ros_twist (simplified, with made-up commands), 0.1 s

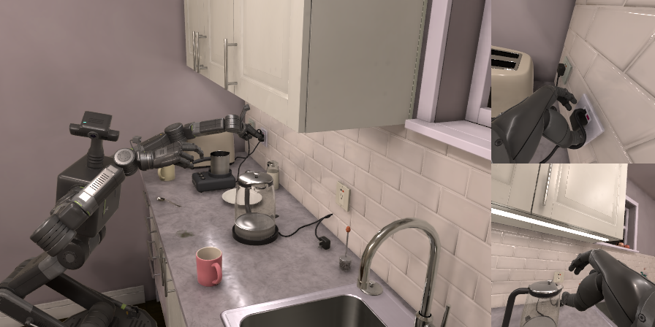R 527 -249 322, 74 46 -49, 64 -24 73, 44, tips 15 17 124, 24 76 125, 6 77 125, -10 41 65, -22 39 60. L 701 529 186, 77 29 -57, 38 -92 4, 53, tips 16 -14 124, 25 -86 126, 6 -79 126, -10 -40 66, -22 -39 60. Base. Camera 806 -1614 800, -8 94 -33, 100 8 0

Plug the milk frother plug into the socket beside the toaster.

right_twist: {linear: {x: -0.001, y: 0.003, z: 0.001}, angular: {x: 0.00, y: 0.00, z: 0.00}}
right_gripper: {position: 0.044}
right_thumb: {thumb_x: 0.000, thumb_y: 0.000, thumb_z: 0.000}
right_index: {index_x: 0.000, index_y: 0.000, index_z: 0.000}
right_middle: {middle_x: 0.000, middle_y: 0.000, middle_z: 0.000}
right_ring: {ring_x: 0.000, ring_y: 0.000, ring_z: 0.000}
right_little: {little_x: 0.000, little_y: 0.000, little_z: 0.000}
left_twist: {linear: {x: -0.108, y: -0.041, z: 0.000}, angular: {x: 0.00, y: 0.00, z: 0.00}}
left_gripper: {position: 0.056}
left_thumb: {thumb_x: 0.000, thumb_y: 0.000, thumb_z: 0.000}
left_index: {index_x: -0.011, index_y: 0.038, index_z: 0.000}
left_middle: {middle_x: 0.000, middle_y: 0.000, middle_z: 0.000}
left_ring: {ring_x: 0.000, ring_y: 0.000, ring_z: 0.000}
left_little: {little_x: 0.000, little_y: 0.000, little_z: 0.000}
cmd_vel: {linear: {x: 0.000, y: 0.000}, angular: {z: 0.00}}
